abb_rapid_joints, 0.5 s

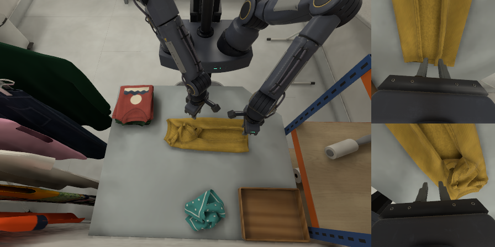R joints -24 48 -3 105 -27 38 -12, 427 -43 64, 0 0 -100, 84 -54 0, 27. L joints 8 49 17 97 -47 48 -55, 493 171 49, 0 0 -100, -100 6 0, 25. Torso joints 535. Base. Camera 829 -65 817, -42 -3 -91, -3 100 -2
T_ROB_R: MoveAbsJ [-24.2,48.2,-2.6,104.7,-27.3,38.1,-12.0], vmax, fine, tool0;
T_ROB_R: g_MoveTo 27.0;
T_ROB_L: MoveAbsJ [8.3,48.5,16.6,96.6,-46.6,47.9,-54.8], vmax, fine, tool0;
T_ROB_L: g_MoveTo 25.5;
Set_torso [535.1];
Set_base [0.0,0.0,0.0];

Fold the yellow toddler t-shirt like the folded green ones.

T_ROB_R: MoveAbsJ [-23.0,46.7,-0.8,104.1,-28.0,40.6,-16.7], vmax, fine, tool0;
T_ROB_R: g_MoveTo 24.0;
Set_base [0.0,0.1,0.0];
